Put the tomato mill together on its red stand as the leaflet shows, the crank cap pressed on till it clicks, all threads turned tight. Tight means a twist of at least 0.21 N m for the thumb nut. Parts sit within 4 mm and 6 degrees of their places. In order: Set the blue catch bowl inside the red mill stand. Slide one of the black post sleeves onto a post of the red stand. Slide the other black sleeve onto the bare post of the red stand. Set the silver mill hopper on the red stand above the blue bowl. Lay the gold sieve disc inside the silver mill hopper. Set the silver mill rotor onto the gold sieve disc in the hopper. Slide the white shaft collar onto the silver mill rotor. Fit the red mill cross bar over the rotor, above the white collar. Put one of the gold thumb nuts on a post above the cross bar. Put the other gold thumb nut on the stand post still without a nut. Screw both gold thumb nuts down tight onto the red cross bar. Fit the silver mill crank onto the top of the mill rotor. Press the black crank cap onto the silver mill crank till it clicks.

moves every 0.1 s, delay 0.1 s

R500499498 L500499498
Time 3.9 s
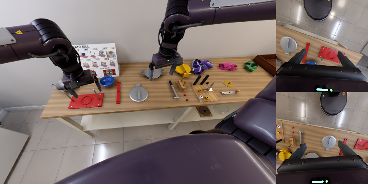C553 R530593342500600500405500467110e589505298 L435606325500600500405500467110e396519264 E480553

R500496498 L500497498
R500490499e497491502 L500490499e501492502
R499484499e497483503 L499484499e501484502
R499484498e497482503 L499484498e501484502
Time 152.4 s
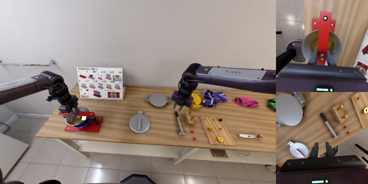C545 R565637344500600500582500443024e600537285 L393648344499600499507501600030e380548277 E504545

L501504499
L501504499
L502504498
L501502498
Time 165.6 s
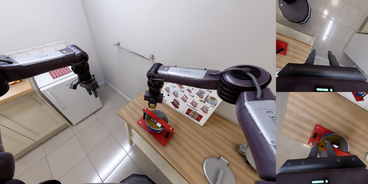C545 R520640352500600500597500475027e567547301 L424624364500600500411500545042e400537295 E504545

R484500501
R493499500
hold
hold
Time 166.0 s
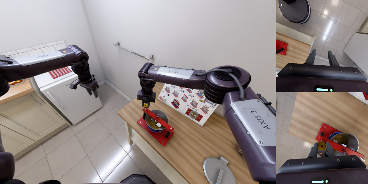C545 R513641353500600500597500475027e563548301 L424624364500600500411500545042e400537295 E504545

hold
R501499498
R501500498
R501503498499501500500
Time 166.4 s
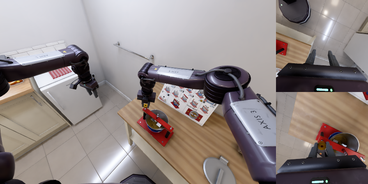C545 R513641353500600500597500475027e563548302 L424624364500600500411500545042e400537295 E504545

R501505498
R501505499
R501504498
R501504498
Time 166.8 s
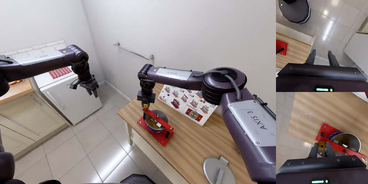C545 R513643353500600499597500474027e562549302 L424624364500600500411500545042e400537295 E504545

R502505498
R501505498
R501504498
R501504498
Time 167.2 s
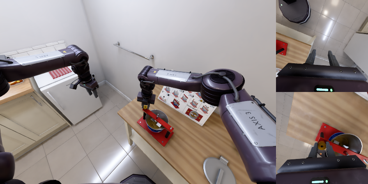C545 R513646353500600499597500474027e561551302 L424624364500600500411500545042e400537295 E504545

R501504498
R501502498
R501499498
hold
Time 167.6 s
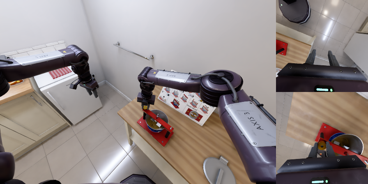C545 R513647353500600499597500474027e561551302 L424624364500600500411500545042e400537295 E504545

hold
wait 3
R501499498500500500519
hold
hold
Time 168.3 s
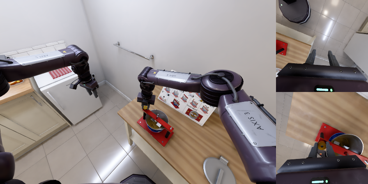C545 R513647353500600499597500474027e561551302 L424624364500600500411500545042e400537295 E504545

hold
hold
R501499499
R501497499
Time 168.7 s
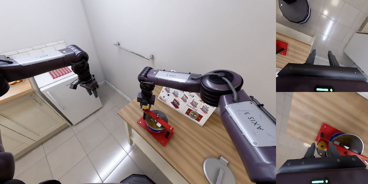C545 R513647353500600499597500474046e561551302 L424624364500600500411500545042e400537295 E504545

R501487498
R505477497500499500500e500485499
R519477493500496500500e513478497
R534483488500494500500
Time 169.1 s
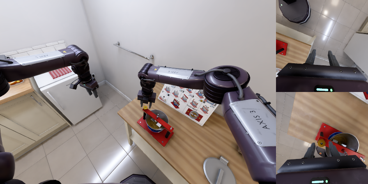C545 R516639352500600499597500477046e565545301 L424624364500600500411500545042e400537295 E504545

R547492484500492500500
R553499483500491500500
R554503482500490500500
R552504482500489500500
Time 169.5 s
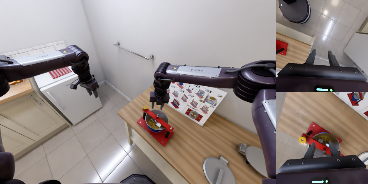C545 R537638345500600500600500490046e585541295 L424624364500600500411500545042e400537295 E504545

R551504482500489500500
R552505482500490500500
R553506483500490500500
R553506483500490500500
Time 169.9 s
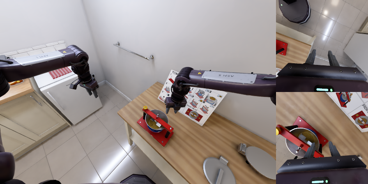C545 R560641338500600500600500507046e602540284 L424624364500600500411500545042e400537295 E504545

R553506482500490500500
R553506483500490500500
R552506483500490500500
R552506483500490499500
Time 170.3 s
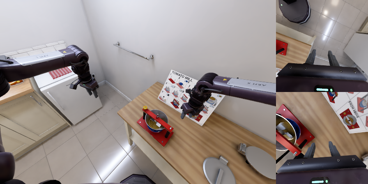C545 R583644331500600500598500522046e615542271 L424624364500600500411500545042e399537296 E504545

R551508482500490499500e520513473
R550509483500490500500
R547509484500491500500e513513478
R541507487500492499500e510511482
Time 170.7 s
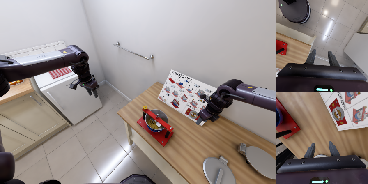C545 R605647324500600500593500536046e623546258 L424624364500600500411500545042e399537296 E504545

R530506489500494499500
R519504493500496500500
R509501496
R501499498
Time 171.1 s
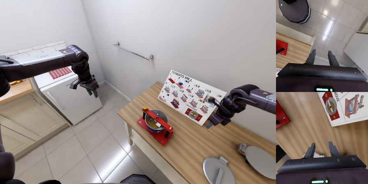C545 R615650321500600500591500542046e625549253 L424624364500600500411500545042e399537296 E504545

hold
hold
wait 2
R499499499
R498499499
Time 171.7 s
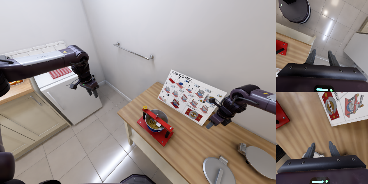C545 R615650321500600500591500542046e625549253 L424624364500600500411500545042e399537296 E504545

hold
hold
hold
B499499497
B497496487
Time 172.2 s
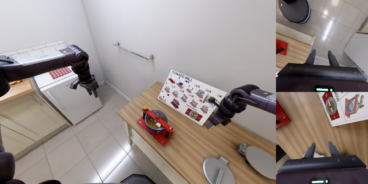C545 R614650321500600500591500542046e625549253 L424624364500600500411500545042e400537296 E504545

B493491475
B490486463
B487483452
B484480442
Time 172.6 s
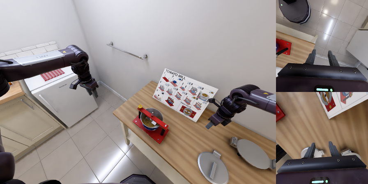C545 R615649320500600500591500542046e628549249 L425625364501600500411501545042e403537296 E504545

B481477435
B480476430
B480475427
B479475426
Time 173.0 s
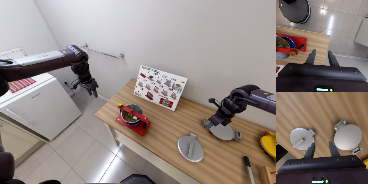C545 R614650320500600500591500542046e627549248 L424624364500600500411500545042e402537297 E504545

B479475426
B480476429
B482477434
B483480441
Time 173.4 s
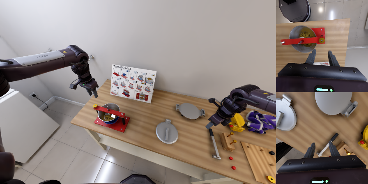C545 R614650320500600500591500542046e627549249 L424624364500600500411500545042e402537297 E504545

B486483450
B489486460
B493490472
B496494484
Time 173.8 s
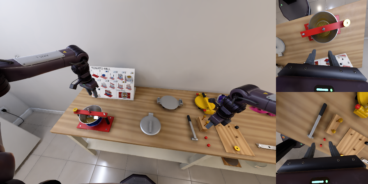C545 R614650321500600500591500542046e625549253 L423624365500600500411500545042e399537297 E504545

hold
hold
hold
hold
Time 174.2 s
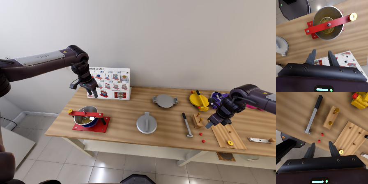C545 R614650321500600500591500542046e625549254 L424625364500600500411500545042e399537296 E504545

hold
hold
hold
hold
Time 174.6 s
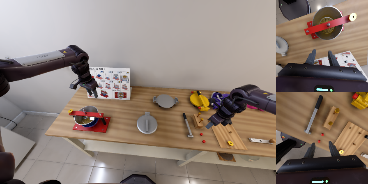C545 R614650321500600500591500542046e625549254 L424624364500600500411500545042e399537296 E504545

hold
hold
R508504495
R519510491
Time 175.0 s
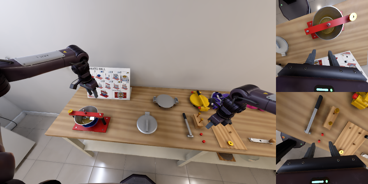C545 R615650320500600500591500542046e625549253 L424624364500600500411500545042e399537296 E504545

R529517488e504510493
R536522486
R540525484
R541526484
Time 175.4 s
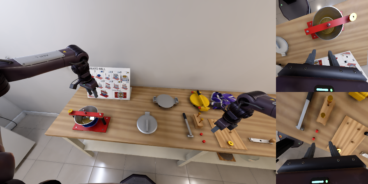C545 R628658315500600500591500542046e627553249 L424624364500600500411500545042e399537296 E504545

R542526483
R542524483
R539521484
R535517486
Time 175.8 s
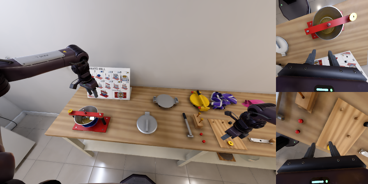C545 R647670308500600500591500542046e626557250 L424624364500600500411500545042e399537296 E504545

R526510489e498514506
R517505493
R508502495500501499500
hold
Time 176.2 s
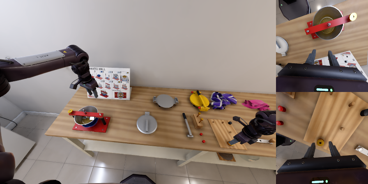C545 R658675304500600500591500542046e625562251 L424624364500600500411500545042e399537296 E504545

R499498499
hold
R498499499
R493505498
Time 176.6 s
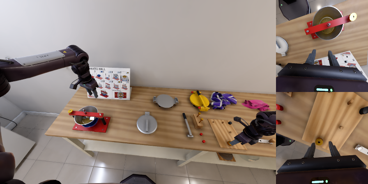C545 R658675304500600500591500541046e626561251 L424624364500600500411500545042e399537296 E504545

R489511497501500500500
R492514498
R496513498
R498507499
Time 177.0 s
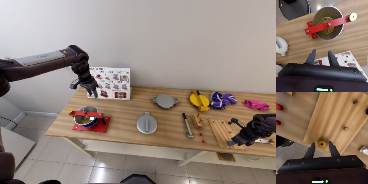C545 R655680304500600500591500542046e625564252 L424624364500600500411500545042e399537296 E504545

hold
hold
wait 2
R499499499500500500460
R499499499500500500460
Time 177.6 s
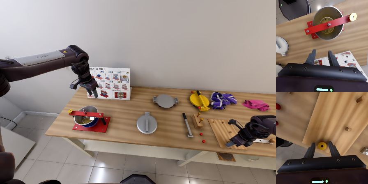C545 R655681304500600501591500541046e625564252 L424624364500600500411500545042e399537296 E504545

R499499499500500500460
hold
R499499498500500500465
hold
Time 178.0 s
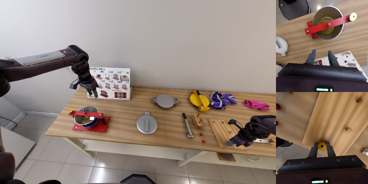C545 R655681304500600500591500541028e625564252 L424624364500600500411500545042e399537296 E504545

R498498499
R494492500500498500500
R487487502500495500500
R474486505500489500500
R463488507500485500500
